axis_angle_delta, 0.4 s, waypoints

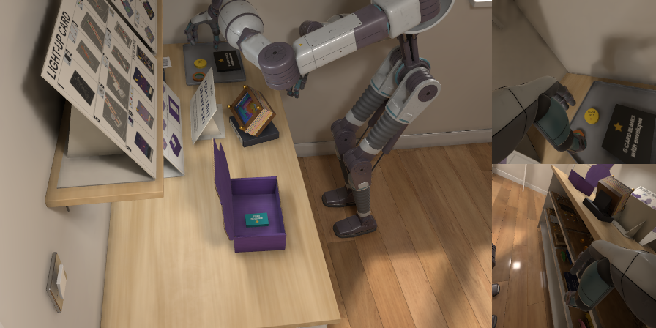R 296 -141 732, 1 1 -100, 67 75 1, 43, tips 22 26 153, 30 90 155, 5 90 155. L 677 -250 939, -1 1 -100, -79 62 1, 77, tips 21 -9 153, 30 -106 155, 5 -106 155. Base. Camera 854 1568 2063, -13 -69 -71, -98 18 1

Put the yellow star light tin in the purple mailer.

right position: 0.0 0.0 0.0; rotation: 0.96 -0.29 -0.02 0.1; gripper: 4.3; thumb: 0.0 0.0 0.0; index: 0.0 0.0 0.0; middle: 0.0 0.0 0.0
left position: 1.8 -4.4 -7.3; rotation: -0.12 -0.33 0.94 1.9; gripper: 7.6; thumb: 0.0 0.0 0.0; index: 0.0 0.0 0.0; middle: 0.0 0.0 0.0
base: 0.0 0.0 0.0
